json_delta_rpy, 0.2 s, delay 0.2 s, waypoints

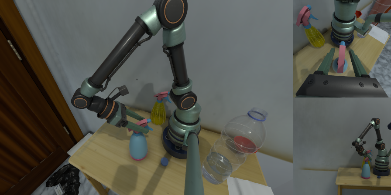R 147 116 188, -58 -46 -68, -62 78 0, 50. Camera 16 380 524, 33 -75 -57, -91 -41 0

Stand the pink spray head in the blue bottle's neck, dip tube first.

{"arm": {"position": {"x": 4.6, "y": 3.8, "z": 24.9}, "rotation": {"roll": 0.3, "pitch": -0.6, "yaw": -0.1}}}
